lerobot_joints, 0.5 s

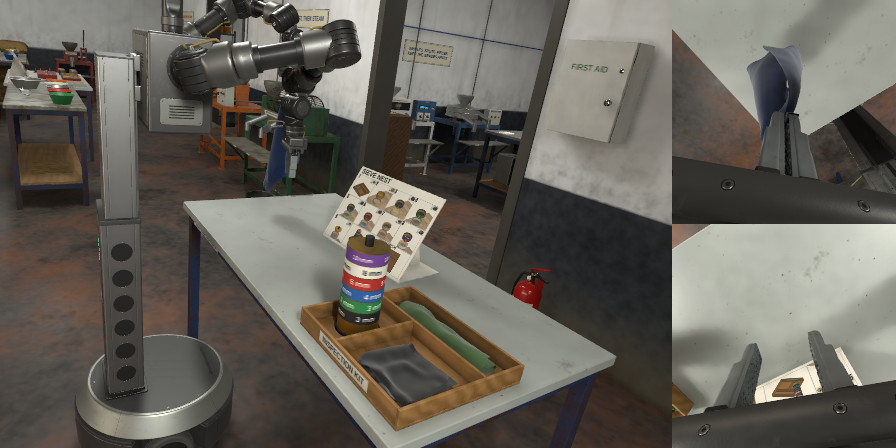R joints 111 26 -122 135 -61 -2 23, 383 -199 276, 0 0 -100, 17 99 0, 47. L joints 131 17 -116 103 -69 35 -52, 500 138 475, -1 0 -100, -72 -69 1, 3. Torso joints 881. Base. Camera -227 -1581 654, 47 81 -34, 88 -46 12
{"right_j1.pos": 110.9, "right_j2.pos": 26.1, "right_j3.pos": -122.4, "right_j4.pos": 134.9, "right_j5.pos": -60.7, "right_j6.pos": -1.9, "right_j7.pos": 22.5, "right_grip.pos": 43, "left_j1.pos": 130.5, "left_j2.pos": 16.6, "left_j3.pos": -115.6, "left_j4.pos": 102.5, "left_j5.pos": -68.9, "left_j6.pos": 35.3, "left_j7.pos": -52.5, "left_grip.pos": 2, "t1.pos": 881.1, "forward.pos": 0.0, "left.pos": 0.0, "turn_left.pos": 0.0}

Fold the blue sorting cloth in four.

{"right_j1.pos": 110.0, "right_j2.pos": 25.9, "right_j3.pos": -123.0, "right_j4.pos": 134.4, "right_j5.pos": -60.3, "right_j6.pos": -2.9, "right_j7.pos": 22.1, "right_grip.pos": 43, "left_j1.pos": 130.0, "left_j2.pos": 16.6, "left_j3.pos": -116.0, "left_j4.pos": 102.8, "left_j5.pos": -68.3, "left_j6.pos": 34.6, "left_j7.pos": -52.1, "left_grip.pos": 0, "t1.pos": 918.4, "forward.pos": -0.1, "left.pos": 0.0, "turn_left.pos": 0.0}
